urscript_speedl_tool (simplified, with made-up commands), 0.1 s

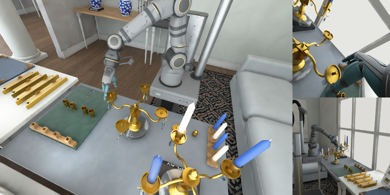R -139 441 476, -1 100 0, -35 0 -94, 61, tips 13 -11 103, 14 89 104, 5 37 67. Base. Camera 656, 5 70 71, 100 -7 0

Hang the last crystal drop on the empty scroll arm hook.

speedl(in_tool([0.000, 0.000, 0.000, 0.00, 0.00, 0.00]), a=5)
rq_move(63)
set_thumb([0.000, 0.000, 0.000])
set_index([0.000, 0.000, 0.000])
set_middle([0.000, 0.000, 0.000])
set_base([0.000, 0.000, 0.00])
